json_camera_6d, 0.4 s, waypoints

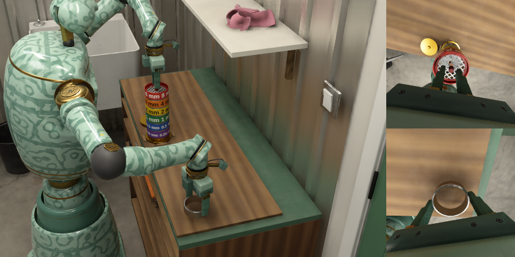R 12 238 1506, 0 84 54, 53 46 -72, 82. L -137 -169 1768, 0 84 54, 29 52 -80, 26. Base. Camera 1076, 0 -84 -55
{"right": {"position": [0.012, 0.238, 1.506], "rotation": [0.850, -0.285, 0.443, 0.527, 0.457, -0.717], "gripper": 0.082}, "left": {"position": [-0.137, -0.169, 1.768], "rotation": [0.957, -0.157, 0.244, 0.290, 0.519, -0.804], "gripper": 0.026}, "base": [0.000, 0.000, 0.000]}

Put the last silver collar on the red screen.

{"right": {"position": [-0.007, 0.156, 1.523], "rotation": [0.851, -0.293, 0.436, 0.526, 0.462, -0.714], "gripper": 0.070}, "left": {"position": [-0.160, -0.217, 1.823], "rotation": [0.996, -0.048, 0.075, 0.089, 0.537, -0.839], "gripper": 0.033}, "base": [0.000, 0.000, 0.000]}
